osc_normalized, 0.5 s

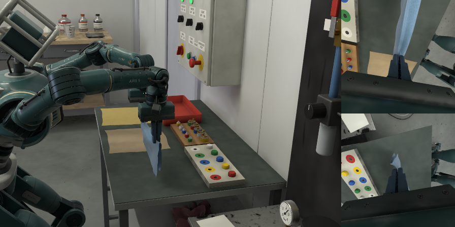R 464 -303 173, -1 0 -100, -100 -1 1, 2. L 459 -113 174, 0 0 -100, -100 -1 0, 2. Base. Camera 226 -1429 679, 23 91 -34, 97 -24 1

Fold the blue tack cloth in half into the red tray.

[0.000, 0.000, 0.000, 0.000, 0.000, 0.000, 0.93, 0.000, 0.000, 0.000, 0.000, 0.000, 0.000, 0.93, 0.000, 0.000, 0.000]
